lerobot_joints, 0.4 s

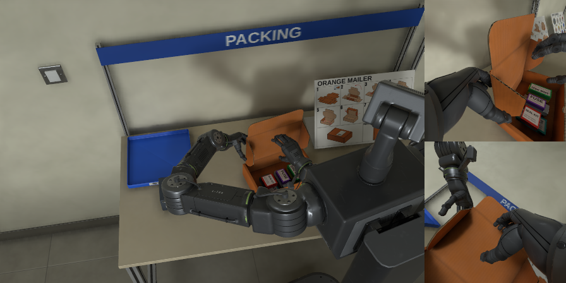R joints 14 21 -66 120 -61 -63 71, 447 20 209, 79 11 -60, 59 13 80, 61, tips 13 2 105, 18 76 106, 3 76 105, -10 76 103, -23 77 91. L joints 71 52 -92 93 117 -35 -6, 510 116 177, -33 -47 -82, -81 58 0, 70, tips 13 2 104, 18 -80 105, 3 -80 105, -10 -81 102, -23 -81 89. Torso joints 833. Base. Camera -333 519 1327, 62 -20 -76, -36 -93 -5
{"right_j1.pos": 13.7, "right_j2.pos": 21.1, "right_j3.pos": -66.1, "right_j4.pos": 120.1, "right_j5.pos": -60.8, "right_j6.pos": -63.5, "right_j7.pos": 71.1, "right_grip.pos": 76, "right_thumb_x.pos": 12.6, "right_thumb_y.pos": 2.5, "right_thumb_z.pos": 104.7, "right_index_x.pos": 17.7, "right_index_y.pos": 76.1, "right_index_z.pos": 105.6, "right_middle_x.pos": 3.2, "right_middle_y.pos": 76.2, "right_middle_z.pos": 105.3, "right_ring_x.pos": -10.5, "right_ring_y.pos": 76.4, "right_ring_z.pos": 102.5, "right_little_x.pos": -23.2, "right_little_y.pos": 77.1, "right_little_z.pos": 91.0, "left_j1.pos": 71.3, "left_j2.pos": 51.5, "left_j3.pos": -92.3, "left_j4.pos": 92.8, "left_j5.pos": 117.2, "left_j6.pos": -35.4, "left_j7.pos": -5.6, "left_grip.pos": 87, "left_thumb_x.pos": 12.6, "left_thumb_y.pos": 2.0, "left_thumb_z.pos": 104.4, "left_index_x.pos": 17.8, "left_index_y.pos": -80.4, "left_index_z.pos": 105.3, "left_middle_x.pos": 3.3, "left_middle_y.pos": -80.4, "left_middle_z.pos": 105.1, "left_ring_x.pos": -10.2, "left_ring_y.pos": -81.4, "left_ring_z.pos": 102.3, "left_little_x.pos": -23.3, "left_little_y.pos": -81.4, "left_little_z.pos": 89.2, "t1.pos": 832.9, "forward.pos": 0.0, "left.pos": 0.0, "turn_left.pos": 0.0}

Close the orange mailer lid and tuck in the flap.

{"right_j1.pos": 14.9, "right_j2.pos": 12.9, "right_j3.pos": -66.1, "right_j4.pos": 113.6, "right_j5.pos": -80.6, "right_j6.pos": -68.0, "right_j7.pos": 77.4, "right_grip.pos": 94, "right_thumb_x.pos": 12.5, "right_thumb_y.pos": -4.7, "right_thumb_z.pos": 104.6, "right_index_x.pos": 17.7, "right_index_y.pos": 83.5, "right_index_z.pos": 105.6, "right_middle_x.pos": 3.2, "right_middle_y.pos": 83.5, "right_middle_z.pos": 105.3, "right_ring_x.pos": -10.5, "right_ring_y.pos": 84.0, "right_ring_z.pos": 102.6, "right_little_x.pos": -23.2, "right_little_y.pos": 83.7, "right_little_z.pos": 88.1, "left_j1.pos": 71.3, "left_j2.pos": 51.5, "left_j3.pos": -92.3, "left_j4.pos": 92.8, "left_j5.pos": 117.2, "left_j6.pos": -35.3, "left_j7.pos": -5.6, "left_grip.pos": 86, "left_thumb_x.pos": 12.7, "left_thumb_y.pos": 1.8, "left_thumb_z.pos": 104.4, "left_index_x.pos": 17.7, "left_index_y.pos": -80.6, "left_index_z.pos": 105.2, "left_middle_x.pos": 3.4, "left_middle_y.pos": -80.4, "left_middle_z.pos": 105.1, "left_ring_x.pos": -10.2, "left_ring_y.pos": -81.6, "left_ring_z.pos": 102.3, "left_little_x.pos": -23.3, "left_little_y.pos": -81.7, "left_little_z.pos": 89.3, "t1.pos": 832.9, "forward.pos": 0.1, "left.pos": 0.0, "turn_left.pos": 0.0}
